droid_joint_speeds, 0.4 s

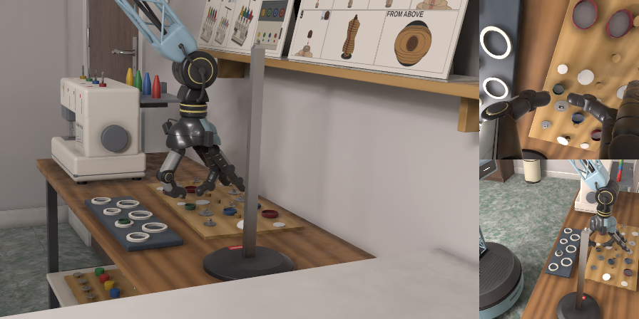R joints -4 59 0 80 0 41 -18, 844 54 41, 0 0 -100, 93 37 0, 27, tips 0 -27 158, 30 123 159, 0 24 160, -30 123 159. Torso joints 504. Camera 507 -1286 418, 31 93 -21, 95 -31 4

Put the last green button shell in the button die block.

[0.00, 0.07, 0.00, -0.03, 0.00, -0.04, 0.00, 0.82, 0.000, 0.000, 0.000, 0.000, 0.000, 0.000, 0.000, 0.000, 0.000, 0.000, 0.000, 0.000, 0.000]
